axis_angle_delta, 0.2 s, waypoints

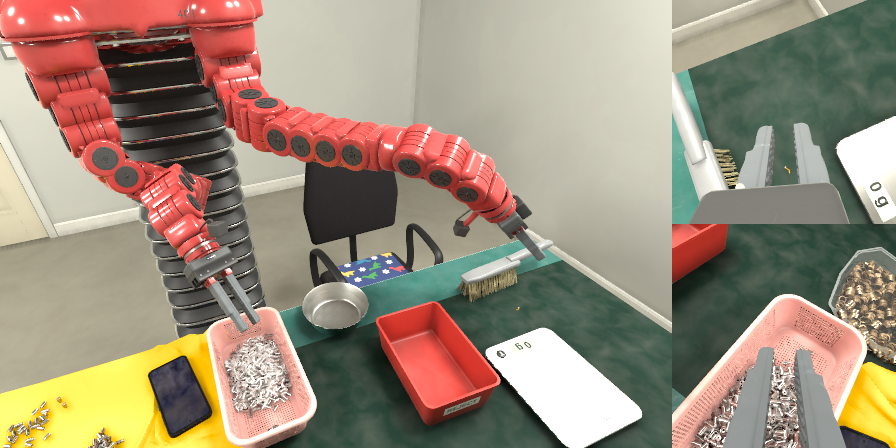R 619 68 163, 69 32 -64, 50 -86 10, 16. L 673 657 173, 22 63 -75, 94 -33 0, 15. Camera 1141 55 668, -80 29 -53, 36 93 -4

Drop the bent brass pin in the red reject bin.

right position: 0.0 0.0 0.0; rotation: 0.19 0.89 0.41 0.2
left position: 0.0 0.0 -3.0
